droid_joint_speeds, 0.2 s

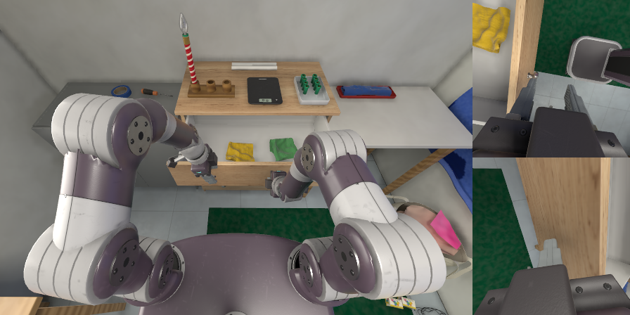R joints -6 0 81 94 -2 -33 -83, 413 -147 87, 60 9 -79, 80 0 60, 0. L joints -9 -2 46 103 28 30 -105, 375 86 203, 6 -24 -97, -100 0 -6, 50. Torso joints 736. Base. Head 0 55. Camera 15 0 824, 57 0 -82, 0 -100 0

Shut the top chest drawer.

[-0.01, 0.55, 0.28, -0.58, 0.06, -0.51, -0.07, 1.00, 0.00, 0.00, 0.00, 0.00, 0.00, 0.00, 0.00, 0.47, 0.000, 0.000, 0.000, 0.00, 0.00, 0.00]
